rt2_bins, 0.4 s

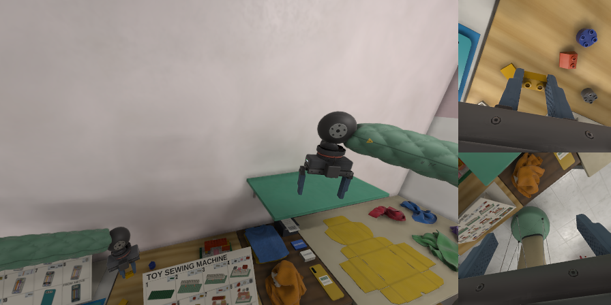R 610 -197 581, 0 0 -100, 0 -100 0, 110. L 529 550 110, -1 0 -100, 65 -76 0, 30. Base. Camera 152 19 874, 92 16 -35, 17 -99 0

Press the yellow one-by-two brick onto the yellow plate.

0 128 128 128 128 128 128 0 176 64 133 128 128 43 214 128 128 128
